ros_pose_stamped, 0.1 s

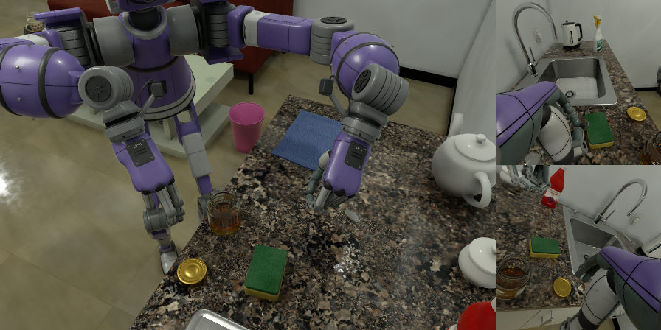R 553 -65 144, 0 0 -100, 97 26 0, 73, tips 15 3 125, 24 91 126, 6 90 125, -10 40 66. L 649 178 158, -19 -41 -89, -91 42 0, 0, tips 18 -36 107, 19 -54 108, 7 -45 64, -10 -42 57. Camera 1032 -70 694, -66 23 -71, 34 94 -1
right_pose: {position: {x: 0.5533, y: -0.0655, z: 0.1436}, orientation: {x: 0.610, y: 0.793, z: 0.001, w: 0.000}}
right_gripper: {position: 0.0727}
right_thumb: {thumb_x: 0.0149, thumb_y: 0.0030, thumb_z: 0.1246}
right_index: {index_x: 0.0238, index_y: 0.0909, index_z: 0.1257}
right_middle: {middle_x: 0.0065, middle_y: 0.0904, middle_z: 0.1250}
right_ring: {ring_x: -0.0099, ring_y: 0.0404, ring_z: 0.0657}
left_pose: {position: {x: 0.6487, y: 0.1777, z: 0.1580}, orientation: {x: 0.522, y: -0.821, z: 0.125, w: 0.196}}
left_gripper: {position: 0.0000}
left_thumb: {thumb_x: 0.0176, thumb_y: -0.0364, thumb_z: 0.1066}
left_index: {index_x: 0.0190, index_y: -0.0541, index_z: 0.1076}
left_middle: {middle_x: 0.0065, middle_y: -0.0446, middle_z: 0.0643}
left_ring: {ring_x: -0.0102, ring_y: -0.0424, ring_z: 0.0574}

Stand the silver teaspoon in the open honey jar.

right_pose: {position: {x: 0.5532, y: -0.0656, z: 0.1433}, orientation: {x: 0.610, y: 0.793, z: 0.001, w: 0.000}}
right_gripper: {position: 0.0730}
right_thumb: {thumb_x: 0.0150, thumb_y: 0.0028, thumb_z: 0.1246}
right_index: {index_x: 0.0238, index_y: 0.0911, index_z: 0.1257}
right_middle: {middle_x: 0.0064, middle_y: 0.0906, middle_z: 0.1250}
right_ring: {ring_x: -0.0099, ring_y: 0.0405, ring_z: 0.0658}
left_pose: {position: {x: 0.6403, y: 0.1678, z: 0.1977}, orientation: {x: 0.535, y: -0.780, z: 0.185, w: 0.267}}
left_thumb: {thumb_x: 0.0179, thumb_y: -0.0404, thumb_z: 0.1046}
left_index: {index_x: 0.0196, index_y: -0.0510, index_z: 0.1062}
left_middle: {middle_x: 0.0065, middle_y: -0.0441, middle_z: 0.0650}
left_ring: {ring_x: -0.0102, ring_y: -0.0418, ring_z: 0.0579}
